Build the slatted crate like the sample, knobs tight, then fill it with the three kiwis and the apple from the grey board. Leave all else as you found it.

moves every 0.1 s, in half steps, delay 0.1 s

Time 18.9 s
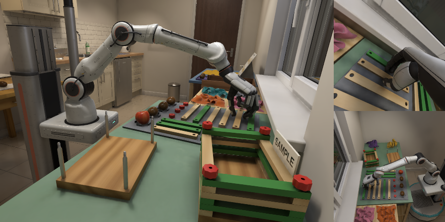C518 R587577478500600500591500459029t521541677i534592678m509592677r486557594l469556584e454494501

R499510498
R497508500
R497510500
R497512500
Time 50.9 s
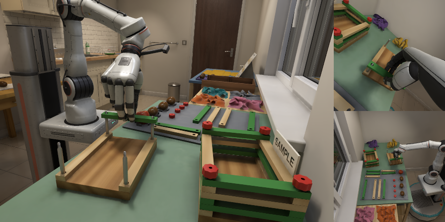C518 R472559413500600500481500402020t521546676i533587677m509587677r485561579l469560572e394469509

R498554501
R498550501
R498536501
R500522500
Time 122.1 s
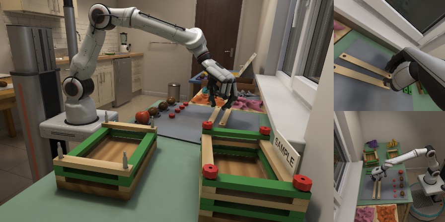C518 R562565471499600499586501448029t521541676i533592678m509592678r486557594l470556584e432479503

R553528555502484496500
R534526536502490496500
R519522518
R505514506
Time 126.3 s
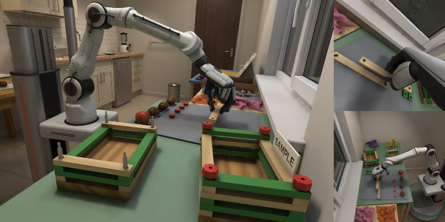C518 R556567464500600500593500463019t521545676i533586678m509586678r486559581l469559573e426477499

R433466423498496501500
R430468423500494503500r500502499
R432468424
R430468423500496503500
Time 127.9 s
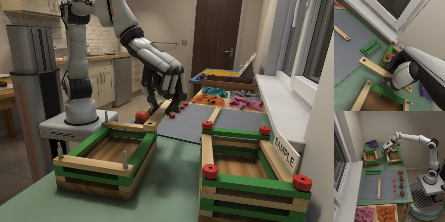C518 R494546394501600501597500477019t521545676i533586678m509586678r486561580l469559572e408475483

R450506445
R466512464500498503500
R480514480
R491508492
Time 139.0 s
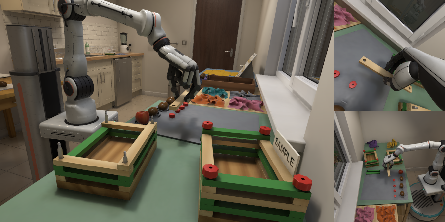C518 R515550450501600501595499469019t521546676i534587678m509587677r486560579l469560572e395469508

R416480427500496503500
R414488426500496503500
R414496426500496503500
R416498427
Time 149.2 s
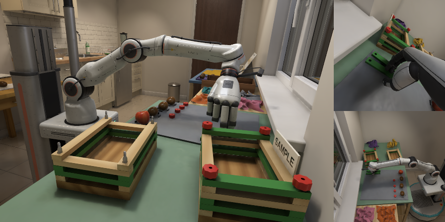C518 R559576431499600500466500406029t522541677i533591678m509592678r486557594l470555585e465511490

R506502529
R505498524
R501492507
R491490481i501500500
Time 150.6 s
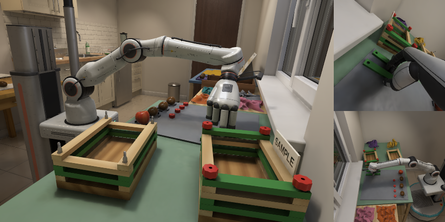C518 R558580430499600500466500406029t521542677i533592678m509592678r486557594l470555585e465511490

Rt500506500i500495500m500495500
Rt500502500i500499500m500499500
Rt501516495i499493498m499494497r500500498l500501498
Rt503530489i498487495m499487494r500500496l501500496
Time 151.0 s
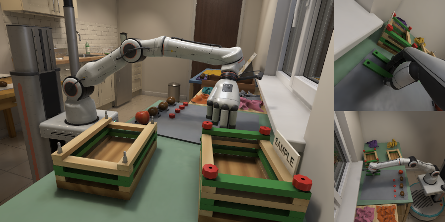C518 R558580430500600500466500406023t521543678i534588678m509588678r486557594l470555585e465511490

Rt504539484i497481493m499482492r500500496l501500496
Rr500500496l501501496
R492490497m499482492r500500496l501501496
R483472496r500501496
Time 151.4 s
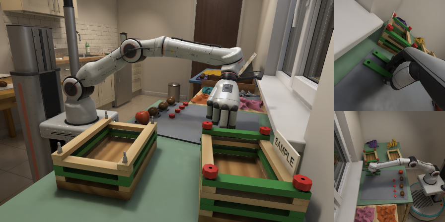C518 R558580430499600500466500406019t521547676i533587678m509588678r486557588l470556580e465511490

R461452492499498498500i497481493r500501496l500501497
R431444488500496497500r500501496l500501497
R409444484502496499500
R401448483500496500500r499501497l500501497
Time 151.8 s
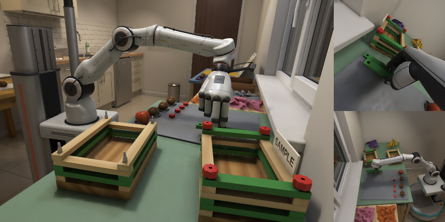C518 R547570428501600500468501405019t521547676i533588678m509588678r486558583l470558576e457500490

R401452483498496501500
R401454483500496503500r499502498l500501498
R396452481500496503500
R399454482501496502500
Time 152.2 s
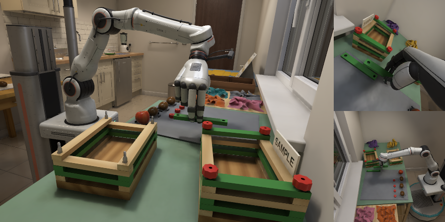C518 R526560424501600500471500404019t521547676i533588678m509588678r486559581l469559573e436483493

R399454482501496502500t504536486r500502498
R398454480500496503500
R396458481500496503500
R395466483500496503500
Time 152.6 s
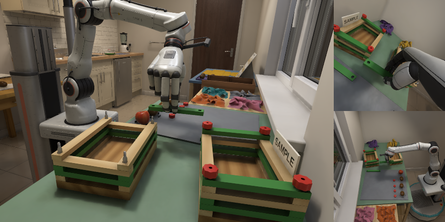C518 R504551420501600501475501403019t521547676i533587678m509587678r486561579l469559573e417474498

R391476481498496501500
R391486481498496501500
R396494481500496503500
R412500484
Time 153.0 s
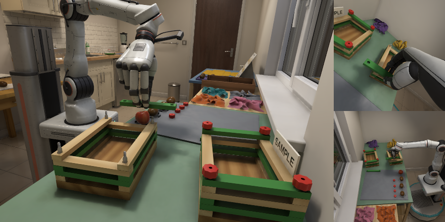C518 R480547416501600500478501402019t521547676i533587678m509587678r486561579l469559573e399470506

R433508487500498503500
R458514491
R479512497
hold
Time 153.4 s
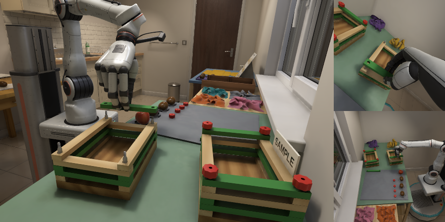C518 R468549413501600501480501402019t521547676i533587678m509587678r486561579l469559573e390469512

hold
hold
R500500500
hold
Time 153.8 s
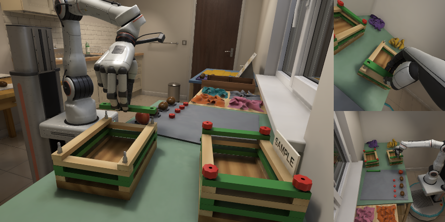C518 R467549413500600501480501402019t521547676i533587678m509587678r486561579l469559573e390469512

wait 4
R500500500
hold
hold
hold
R501506504497498500500
R502512506
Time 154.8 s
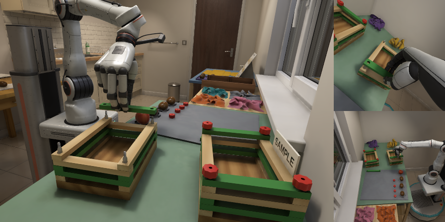C518 R467550413500600500480500402019t521547676i533587678m509587678r486561579l469559573e390469512

R501516504
R500516500
R500518500
R500518500
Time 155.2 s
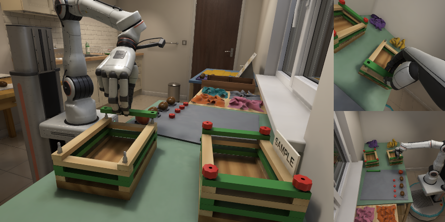C518 R468554414500600500480499402019t521547676i533587678m509587678r486561579l469559573e390469512

R498518501
R498518501
R498516501
R500512500
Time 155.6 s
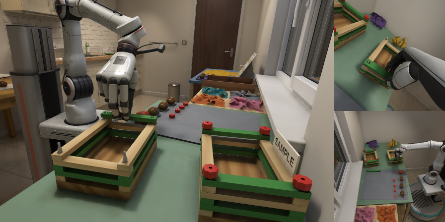C518 R468558414500600500480500402019t521547676i533587678m509587678r486561579l469559573e391469511

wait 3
R500500500t502527490i498485495m499486494
Rt501509497i499495498m500495498
Rt500499500i500501500m500501500
Rt500499500i500502500
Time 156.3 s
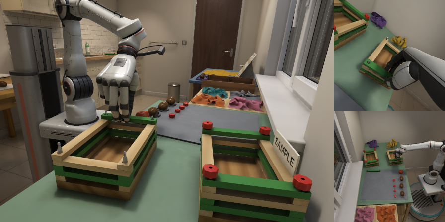C518 R468559414500600499480499402020t521546676i533588678m509588678r486561579l469559573e391469511

R498500501t500499500i500502500m500502500
Rt500499500i500502500m500502500
Rt500498500i500503500m500503500
Rt500498500
R500496500t500497500i500501500m500501500r500499501l500499501
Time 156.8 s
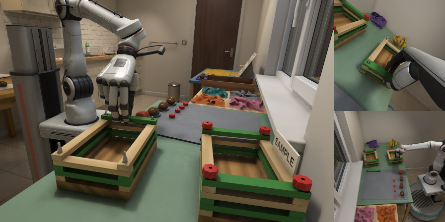C518 R468559414500600499480499402027t521543677i533591678m509591678r486561579l469559573e391469511

R500476500t500499500i500499500r500498506l500499502
R503456500i500499500r500498505l501497508
R527442500500502500500r500498509l501499505
R558446503503504500500l501499503
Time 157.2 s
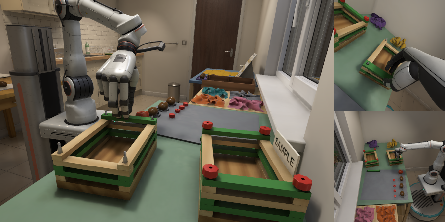C518 R468554414500600499480499402030t521541677i533592678m509592678r486559584l469557576e391469511

R588466503503506500500r500501505l500500502
R606488503501506502500r500500503l500500502
R612500504500506500500r500500503l500500502
R613502502502506499500l501500502
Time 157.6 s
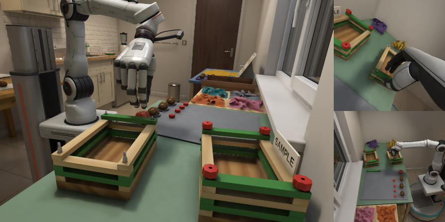C518 R485546415500600500476500403029t521541677i533592678m509592678r486558591l469556580e402470504

R612502504502506499500r500499502l501500502
R613502505502506499500l501500502
R613500505499506498500
R610500505500506497500l500499502
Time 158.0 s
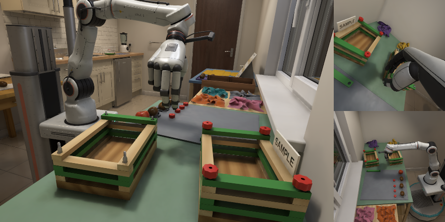C518 R510546415499600501471500404029t521541677i533592678m509592678r486557594l470556583e423476495

R603502503500506497500
R599500501500506497500
R584504502500504497500
R569510503500504497500
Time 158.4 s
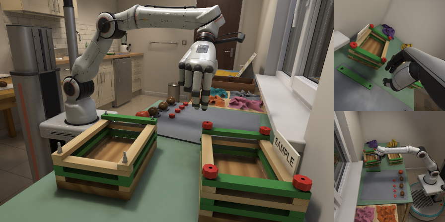C518 R533546416499600500466500406029t521541677i533592678m509592678r486557594l469555585e444490488

R559512501
R557520501499502498500
R547552502499504498500
R535584501
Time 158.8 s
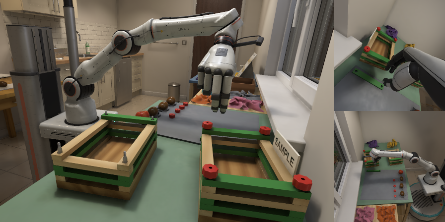C518 R547549416500600500463500407029t521541677i533592678m509592678r486557594l469555585e460506484

R518592500502502499500
R504578499
R497554500
R497532500
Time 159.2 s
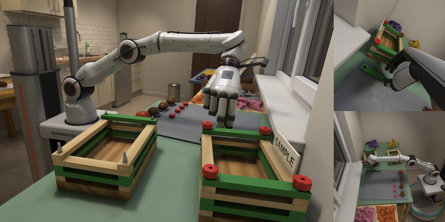C518 R552568416499600501461501408029t521541677i533592678m509592678r486557594l469555585e463511484

R497514500499500498500
hold
hold
hold
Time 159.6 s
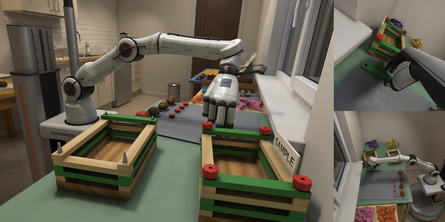C518 R552572416500600500461500408029t521541677i533592678m509592678r486557594l469555585e463510484

hold
R498508501
R497520503
R497526503
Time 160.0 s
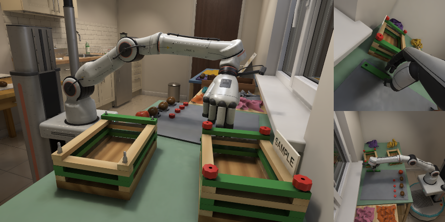C518 R552574416500600500462500408029t521541677i533592678m509592678r486557594l469555585e463510484

R497524503
R498520501
R498516501
R497508500
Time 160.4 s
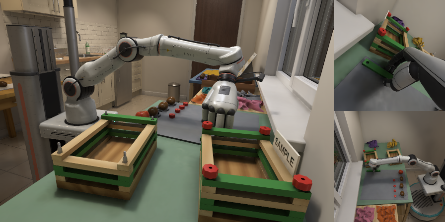C518 R552579417500600500461500408029t521541677i533592678m509592678r486557594l469555585e462510484

R497502500
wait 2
Rt500505500i500496500m500495500
hold
Ri500495500m500495500
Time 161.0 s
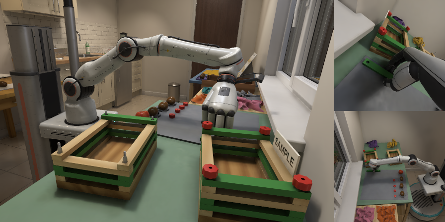C518 R552580417500600500462500408028t521541677i533591678m509591678r486557594l469555585e462510484

Rt500501500i500498500m500499500
Rt501514496i499494498m500494497r500501498l501500498
Rt503528490i498488495m499488494r500500496l501501496
Rt504539485i497483494m499483492r500500496
Rt504537486r500500496l501501496
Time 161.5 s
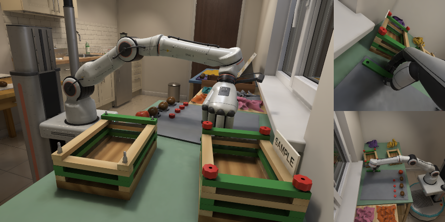C518 R552580417500600500462501408021t521545676i533587678m509587677r486557592l470556583e462510484

R497488500i498482494m499483492r500500496l501501497
R497468500r500500496l501501497
R498438501r500501496l500501497
R498412501r499501496l500501497
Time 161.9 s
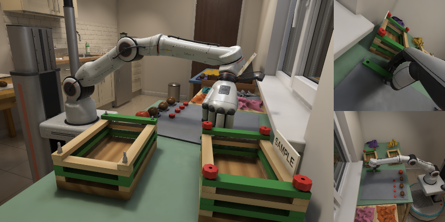C518 R552577417500600500461500408020t521546676i534587678m509587677r486557587l470557578e462510484

R494396500
R487392498r499501496l500501497
R469406492
R446428483501496502500
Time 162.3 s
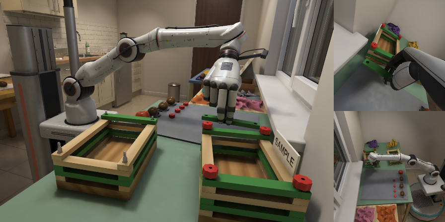C518 R551556416500600500461500408020t521546676i534587678m509587677r486558583l469558575e463511484

R425444475r500502498l500501499
R411464471500496500500
R404478469500494500500
R399488466
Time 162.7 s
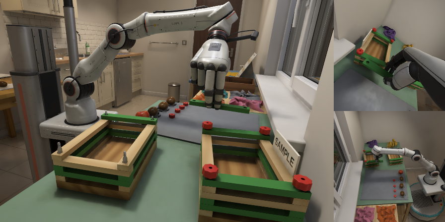C518 R537544411500600500464500407020t521546676i534587678m509587677r486560580l469560573e449495485

R398494464500496500500
R398498459498496501500
R400496455498496501500
R404496451498496501500
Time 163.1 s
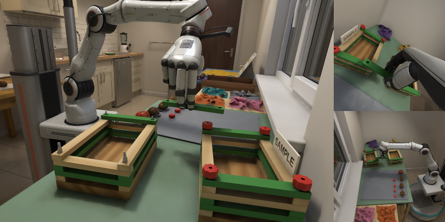C518 R514543403501600501468501405020t521546676i534587678m509587677r486560580l469560573e430481488

R405496445498496501500
R411496440498496501500
R414496434498496501500
R418496430498496501500
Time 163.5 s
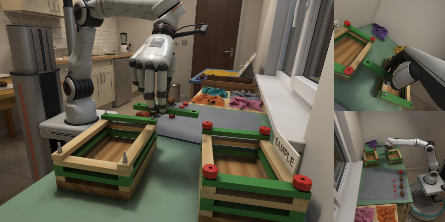C518 R494543391500600501472501404020t521546676i534587678m509587677r486560580l469560573e418476489

R419498425498496501500
R423500424497496500500
R423500427497496500500
R420502426497496500500
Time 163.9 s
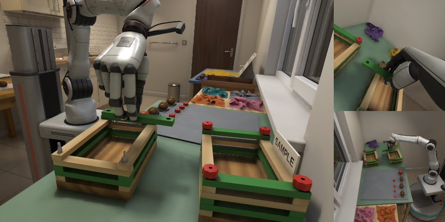C518 R477543375500600501475501403020t521546676i534587678m509587677r486560580l469560573e413475486

R421506431499496498500
R429514445499496498500
R442520460
R462524477
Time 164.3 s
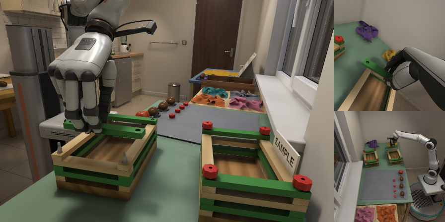C518 R460545361501600502479502402020t521546676i534587678m509587677r486560580l469560573e409475482

R481520490
R494510500
R498502501498500501500
hold
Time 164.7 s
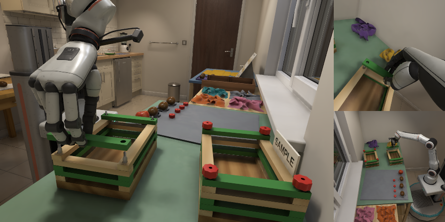C518 R455550357501600501479501402020t521546676i534587678m509587677r486560580l469560573e408476481

hold
R500498503
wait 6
R500496503
hold
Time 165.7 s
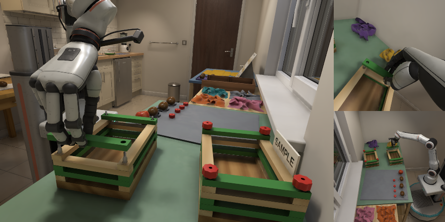C518 R455550357501600501479501402020t521546676i534587678m509587677r486560580l469560573e408476481

hold
hold
R500506506
R501512507499498498500
R501516504
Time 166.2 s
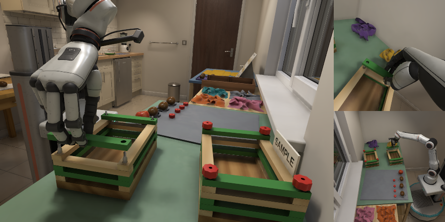C518 R455550358501600501479501402020t521546676i534587678m509587677r486560580l469560573e408475481

R500516503
R498518501
R500516503
R500516503
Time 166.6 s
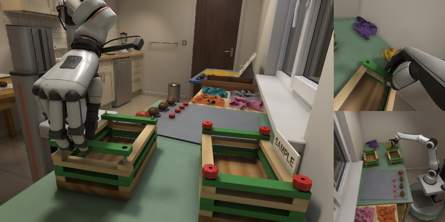C518 R455554358501600500480500402020t521546676i534587678m509587677r486560580l469560573e407475482

R500516503
R498516501
R498512501
R498506501
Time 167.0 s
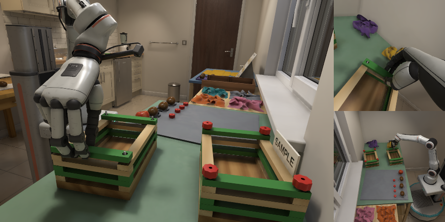C518 R455558358501600500480500402020t521546676i534587678m509587677r486560580l469560573e408476481

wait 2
Rt502519494i498491497m499491497
Rt500499500i500499500m500499500
Ri500501500m500501500
Rt500499500i500502500m500502500
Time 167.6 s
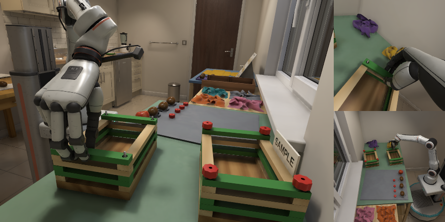C518 R455559358501600500480500402021t521545676i534587678m509587678r486560580l469560573e408476481

R500500503t500499500i500502500m500502500
Rt500498500i500503500m500503500
Rt500492500i500508500m500508500r500500504l501497503
Ri500507500m500507500r500498505l500498504
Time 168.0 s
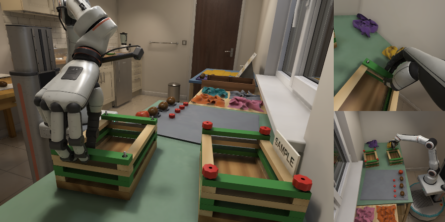C518 R455559358501600500480500402026t521542677i534590678m509590678r486560580l469560573e408476481

Rt500495500r500496507l501497507
Rr500498508l501499504
R498486501
R498466501r500501505l500500502
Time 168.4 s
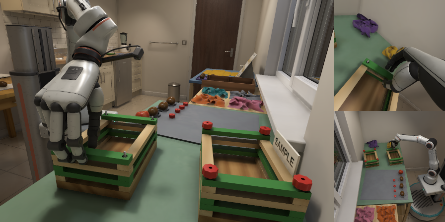C518 R455559358501600500480500402040t521536677i534597678m509597678r486556588l469556579e408476481

R500454503r500500503l500500502
R500458503r500500503l500500502
R500472503l501500502
Rl501500502
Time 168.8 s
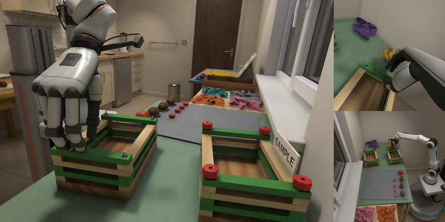C518 R455552358501600500480500402040t521535677i534597678m509597678r486557593l469556581e407475482

hold
Rl500499502
R498498501
Rt501499501i500503501m500499500
Rt500488502i498515503m499490495
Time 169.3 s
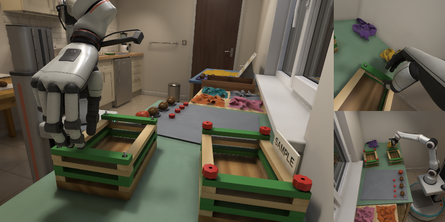C518 R455550358501600500480500402040t521535677i534597678m509597678r486557594l469555584e407475482

Rt500470503i496528503m498470468
Rt501462500i492537500m499468445
Rt501464496i493530497m501482444
Rt500477496i492522495m502495463
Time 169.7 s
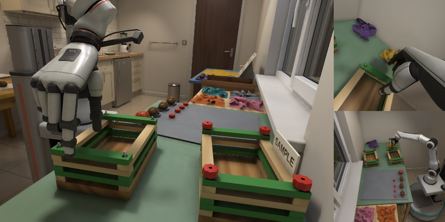C518 R455550358501600500480500402076t521501679i528634681m507563632r486557594l469555585e407475482

hold
Rm500499493
hold
hold
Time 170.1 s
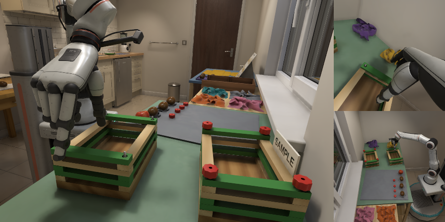C518 R455550358501600500480500402098t521484675i522646677m509562606r486557594l469555585e407475482

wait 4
R508498522t500510501i499494501
R519496547500502500500t500516501i499488501
R532492573t500515501i500489501
R539490591t500512500i500493499
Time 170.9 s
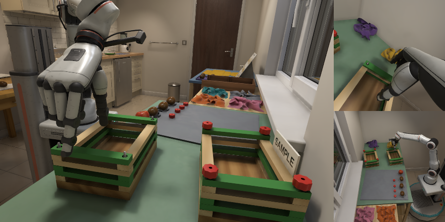C518 R457550363501600500479500402085t521494677i521638679m509562605r486557594l469555585e407474485

R543490601501500502500t500513500i500492499
R544492605t500513500i500491500
R545492604501502502500t500512500i500489500
R544492602t500511500i500489500
